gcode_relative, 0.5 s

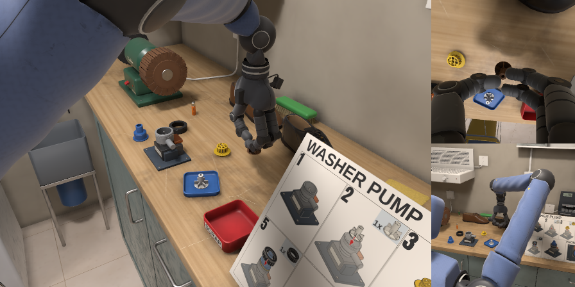R 806 -121 103, -1 0 -100, 7 -100 0, 3, tips 0 -15 158, 15 13 161, -15 8 159. Base. Camera 385 -710 559, 40 74 -53, 87 -49 -2

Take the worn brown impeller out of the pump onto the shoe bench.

G91 G1 X4.4 Y-6.2 Z-69.5 A0.0 B-0.2 C-0.7 S0.4
